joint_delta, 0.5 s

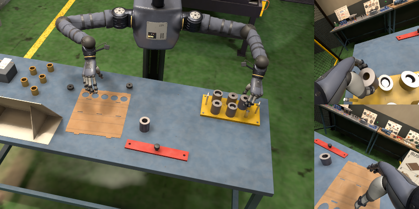R joints 84 77 -74 118 73 -65 59, 523 -306 195, 5 29 -96, 98 -18 0, 96, tips 15 -12 123, 21 106 124, 4 106 125, -13 107 122, -28 104 102. L joints 76 81 -73 84 99 -55 9, 560 491 147, 1 -29 -96, -100 -7 1, 48, tips 15 -12 124, 24 -75 125, 6 -76 125, -10 -43 56, -22 -42 51. Torso joints 684. Base. Camera 1790 -56 1371, -69 4 -72, 0 100 5

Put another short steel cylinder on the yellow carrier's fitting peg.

R498504499503500504499500t500500500i500500500m500500500r500500500l500500500 L500489470417555517406485t505456486i498522494m500523492r500500500l500500500 T502 B500500500
